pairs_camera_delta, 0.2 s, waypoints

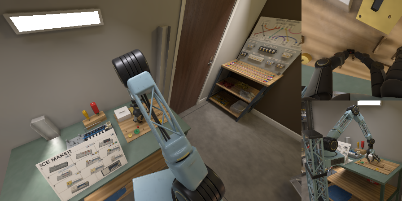R -100 178 1086, 2 70 71, 63 -56 54, 16, tips 0 -21 176, 30 125 156, 0 18 178, -30 127 155. Base. Camera 927, 0 -73 -69

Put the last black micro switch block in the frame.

position x=+0 y=+1 z=+1 grip=+1 thumb thumb_x=+0 thumb_y=+0 thumb_z=+0 middle middle_x=+0 middle_y=+0 middle_z=+0 ring ring_x=+0 ring_y=+1 ring_z=-1 | base forward=+0 left=+0 turn_left=+0.0
